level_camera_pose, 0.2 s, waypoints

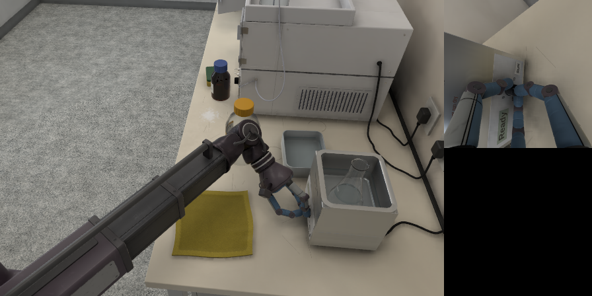R 202 758 514, 60 60 -53, -42 80 43, 12, tips 0 -18 144, 1 2 136, -19 12 147. Camera 804, 0 71 70, 100 0 0
R551689378560560447458580543012t500500500i500500500m500500500

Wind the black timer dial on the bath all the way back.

R550690379567560456462578550014t500499500i502500500m499500499
